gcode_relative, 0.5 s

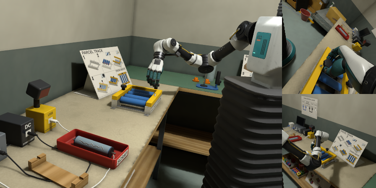R 423 -320 137, 1 0 -100, 44 90 0, 28, tips 15 26 124, 21 70 125, 4 69 125, -12 65 122, -27 67 109. Base. Camera 829 902 479, -24 -92 -30, -97 22 10

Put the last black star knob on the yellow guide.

G91 G1 X-0.1 Y-1.5 Z-14.4 A0.1 B0.0 C4.0 S13.5
M100 (thumb) 0.0 -1.0 0.2
M100 (index) -0.1 1.0 0.0
